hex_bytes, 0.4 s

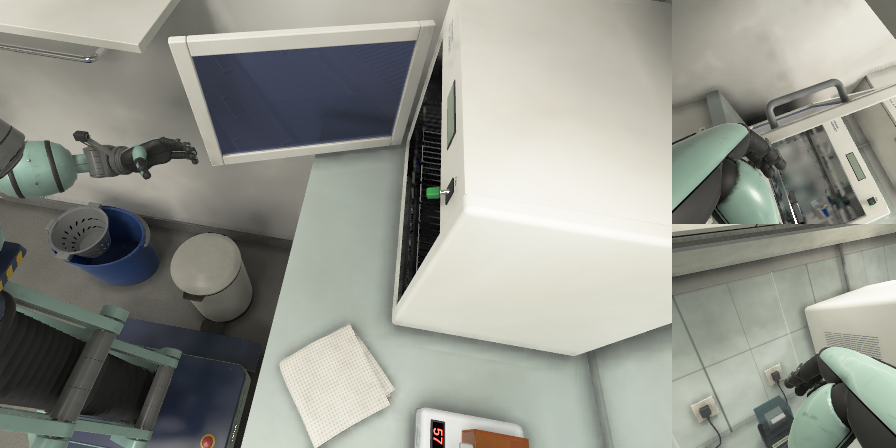R -130 342 -225, 73 58 36, 56 -19 -81, 96, tips 15 -12 123, 21 106 124, 4 106 125, -13 107 122. L -324 621 518, 65 -32 -69, -73 0 -69, 85, tips 15 3 125, 21 -97 126, 4 -97 125, -13 -98 122. Camera 723, 5 85 52, 100 -6 0

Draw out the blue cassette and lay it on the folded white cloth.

80080080080080080000080080080080080080080080080080080080057A849BE98586E883D0027FF8437F18017B17F17FF7BF80A7FF7BE802
